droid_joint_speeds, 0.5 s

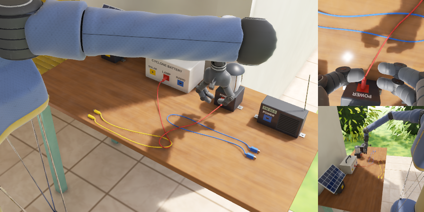R joints 87 54 -110 95 -62 -7 29, 774 -429 94, 9 2 -100, -18 98 0, 23, tips 0 -23 158, 15 22 160, -15 22 160. Torso joints 851. Base. Camera -352 -986 1068, 62 47 -63, 61 -79 2

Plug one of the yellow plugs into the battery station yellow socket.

[0.03, -0.05, -0.07, 0.42, -0.03, -0.13, -0.16, 0.85, 0.000, 0.000, 0.000, 0.000, 0.000, 0.000, 0.000, 0.000, 0.000, -0.002, 0.000, 0.000, 0.002]
